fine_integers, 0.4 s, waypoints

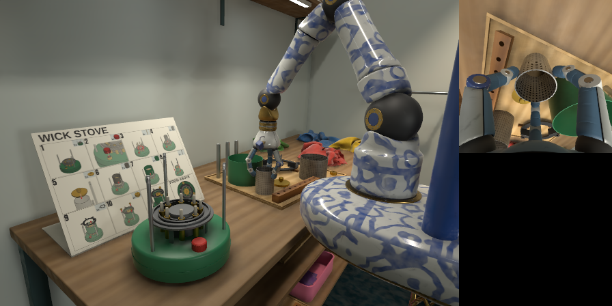R 436 -92 82, 1 0 -100, 97 -23 1, 63, tips 0 -39 146, 35 20 146, -34 20 146. Base. Camera -51 717 394, 60 -76 -25, -78 -63 1
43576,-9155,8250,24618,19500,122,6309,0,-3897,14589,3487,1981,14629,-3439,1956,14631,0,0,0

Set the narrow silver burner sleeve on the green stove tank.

43316,-6261,13099,24616,19494,126,4809,0,-2780,14321,2103,1191,14240,-2050,1164,14240,6,-2,0
